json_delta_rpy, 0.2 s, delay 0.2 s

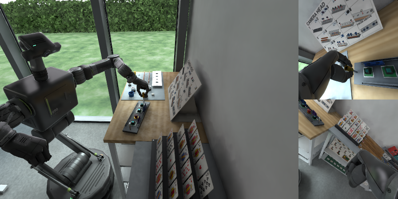R 343 -307 167, -1 0 -100, 94 33 0, 0, tips 21 44 80, 17 48 125, 6 43 74, -10 40 66, -22 39 59. L 475 357 78, 2 2 -100, -86 -51 -3, 9, tips 16 -34 124, 24 -58 125, 6 -57 125, -10 -43 56, -22 -42 51. Base. Camera 837 -506 654, -29 78 -55, 94 33 -3

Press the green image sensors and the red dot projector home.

{"right": {"position": {"x": -0.4, "y": -0.2, "z": 0.1}}, "left": {"position": {"x": 0.2, "y": 0.0, "z": -19.5}, "grip": 0.00}}
